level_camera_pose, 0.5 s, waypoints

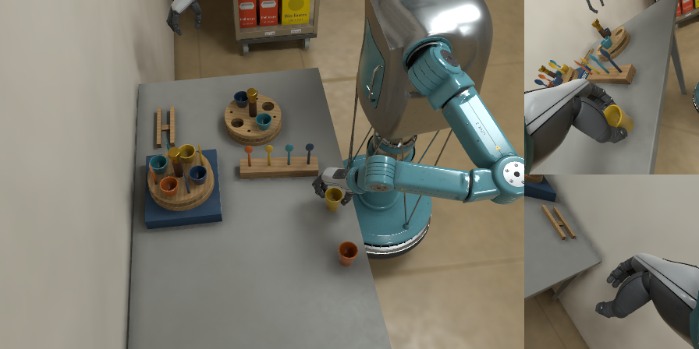R -257 1033 1328, 1 100 0, -90 1 -43, 44, tips 15 17 125, 21 76 126, 5 76 125. L 169 1123 739, 0 100 0, 84 0 -55, 41, tips 15 -17 125, 21 -73 125, 4 -73 126. Base. Camera 1170, -1 81 59, 100 2 0
R436758582501600500410501457044t500500500i500500500m500500500 L542781435500600500584500445041t500500500i500500500m500500500 B500500500

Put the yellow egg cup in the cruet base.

R436758582501600500410501457045m500500501 L542774435500600500584500445024t501491498i500506499m500504499
